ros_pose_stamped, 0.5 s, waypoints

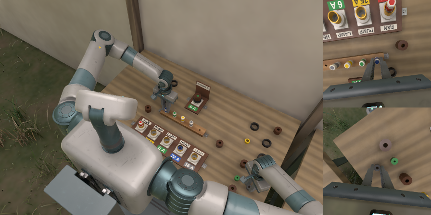R 397 -423 23, 0 0 -100, 64 77 0, 24. L 542 151 49, 0 0 -100, 0 100 0, 20. Base. Camera -150 -356 1292, 45 35 -82, 56 -83 -4
right_pose: {position: {x: 0.3974, y: -0.4228, z: 0.0228}, orientation: {x: 0.339, y: 0.941, z: 0.000, w: 0.000}}
right_gripper: {position: 0.0237}
left_pose: {position: {x: 0.5422, y: 0.1512, z: 0.0487}, orientation: {x: 0.001, y: -1.000, z: 0.001, w: 0.001}}
left_gripper: {position: 0.0196}
base: {forward: 0.0000, left: 0.0000, turn_left: 0.000}

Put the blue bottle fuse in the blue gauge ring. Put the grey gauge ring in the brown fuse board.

right_pose: {position: {x: 0.3951, y: -0.3940, z: 0.0574}, orientation: {x: 0.339, y: 0.941, z: -0.001, w: 0.001}}
right_gripper: {position: 0.0000}
left_pose: {position: {x: 0.5422, y: 0.1514, z: 0.0484}, orientation: {x: 0.001, y: -1.000, z: 0.001, w: 0.000}}
left_gripper: {position: 0.0000}
base: {forward: 0.0001, left: -0.0001, turn_left: 0.000}
